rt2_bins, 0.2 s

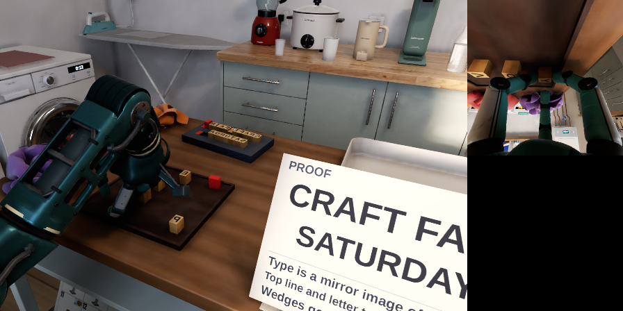R 362 65 38, -5 53 -85, -90 35 27, 31, tips 0 -24 152, 21 12 152, -21 12 152. Base. Camera 1 -355 406, 79 39 -47, 45 -89 2

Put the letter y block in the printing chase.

0 128 128 128 128 128 128 215 128 131 128 125 127 128 131 126 128 128 128 128
